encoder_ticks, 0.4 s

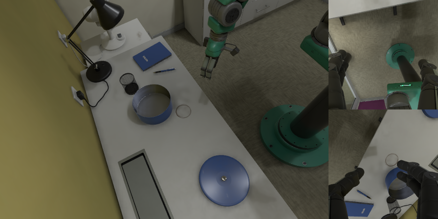R joints -8 12 7 16 -6 23 -39, 727 -195 250, 19 9 -98, 76 62 20, 60, tips 0 -44 146, 12 33 147, -12 33 147. L joints 2 4 5 21 -10 28 79, 516 279 347, 0 0 -100, -14 -99 0, 126, tips 0 75 145, 12 -74 147, -12 -74 147. Camera 996 252 854, -5 -51 -86, -93 35 -15
1957,2185,2125,2225,1980,2314,1606,60,0,-44,146,12,33,147,-12,33,147,2070,2088,2104,2288,1940,2370,2947,126,0,75,145,12,-74,147,-12,-74,147

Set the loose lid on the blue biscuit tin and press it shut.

1924,2194,2089,2233,2053,2275,1877,34,0,-27,146,12,24,147,-12,24,147,2074,2087,2105,2288,1936,2371,2944,126,0,75,145,12,-74,147,-12,-74,147
